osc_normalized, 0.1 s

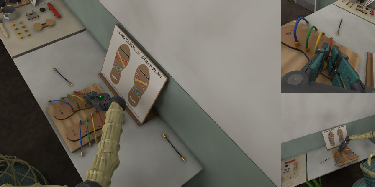R 704 -10 80, -29 78 -56, 94 35 0, 10. Base. Camera 456 -715 1206, 37 43 -82, 83 -55 8

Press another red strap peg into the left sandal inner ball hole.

[-0.001, -0.001, -0.006, 0.000, 0.000, 0.000, 1.00, 0.000, 0.000, 0.000]
